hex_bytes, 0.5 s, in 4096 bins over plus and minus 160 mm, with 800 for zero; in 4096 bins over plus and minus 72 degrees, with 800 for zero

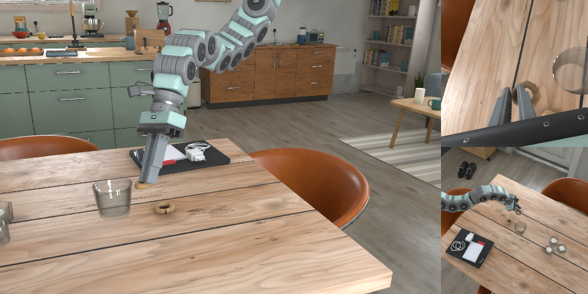R -153 348 788, -20 86 -47, -70 21 69, 13. Base. Camera 471, 0 33 94, 100 -1 0

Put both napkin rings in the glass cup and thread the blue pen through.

984CA37967B67DC90CEDB800800800
